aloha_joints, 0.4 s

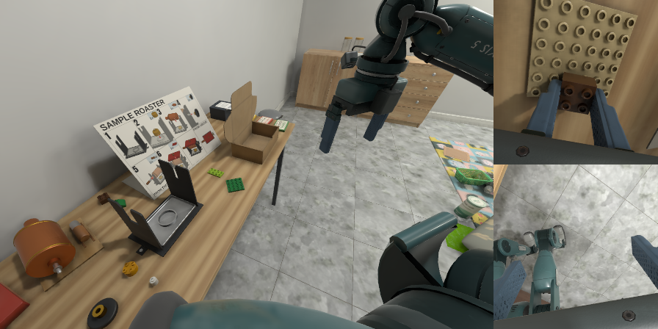R joints 131 78 -104 118 -70 109 -138, 338 -352 332, 0 0 -100, 0 -100 0, 110. L joints 86 89 -122 61 -69 78 -82, 230 656 30, -23 -20 -95, -70 -64 31, 31. Torso joints 371. Base. Camera 108 -31 548, 71 -28 -65, -37 -93 0
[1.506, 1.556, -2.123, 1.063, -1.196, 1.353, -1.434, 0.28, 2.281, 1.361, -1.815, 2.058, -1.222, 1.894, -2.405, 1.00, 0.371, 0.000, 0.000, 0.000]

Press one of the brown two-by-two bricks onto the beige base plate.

[1.551, 1.678, -2.056, 1.256, -1.353, 1.289, -1.316, 0.00, 2.281, 1.362, -1.815, 2.058, -1.222, 1.894, -2.405, 1.00, 0.371, 0.000, 0.000, 0.000]
